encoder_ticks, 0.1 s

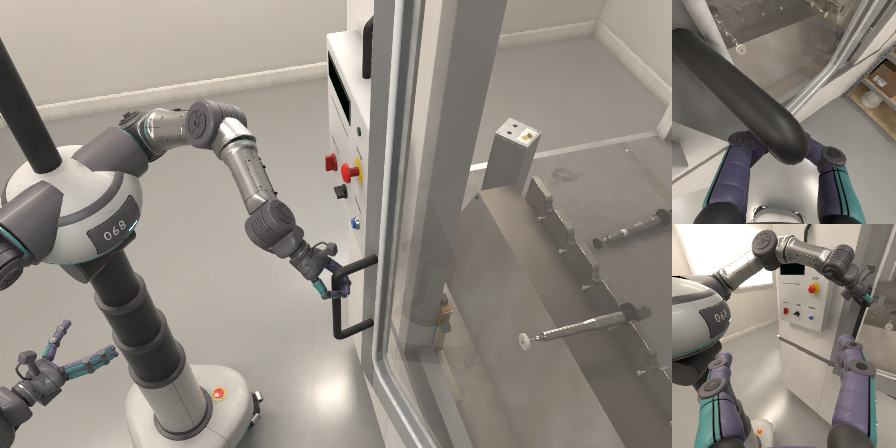R joints 153 84 27 106 -1 -71 -3, 278 -205 1280, 1 100 -10, 100 0 6, 83, tips 0 -50 96, 8 49 97, -8 49 97. L joints 123 4 41 62 97 43 -24, 551 90 1236, 74 8 -66, 10 -99 -1, 0, tips 0 3 93, 8 1 92, -8 -4 95. Torso joints 498. Camera 832 -377 2036, -35 56 -75, 86 52 -2
3789,3006,2355,3255,2042,1242,2015,83,0,-50,96,8,49,97,-8,49,97,3445,2098,2512,2753,3151,2534,1772,0,0,3,93,8,1,92,-8,-4,95,498

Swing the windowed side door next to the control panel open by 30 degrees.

3795,3013,2356,3260,2035,1243,2023,83,0,-50,96,8,49,97,-8,49,97,3477,2049,2537,2804,3159,2566,1825,0,0,3,93,8,-4,95,-8,-5,95,498
